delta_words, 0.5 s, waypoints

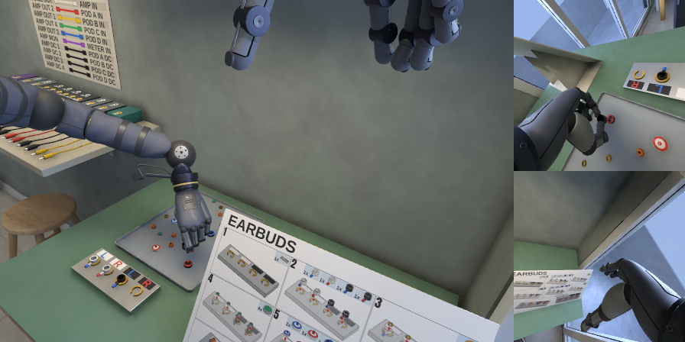R 47 36 235, 0 100 0, 93 0 37, 96, tips 15 -12 123, 21 106 124, 4 106 125, -13 107 122, -28 104 102. L -136 563 609, 0 100 0, -37 0 93, 5, tips 18 -32 107, 19 -60 108, 7 -44 68, -10 -41 61, -22 -40 56. Base. Camera 618, 3 49 87, 100 -6 0

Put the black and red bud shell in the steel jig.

R right 0 L left 34 near 42 cw 37 close 3t500499499i500503499m500500500r500500500l500500500 B500500500
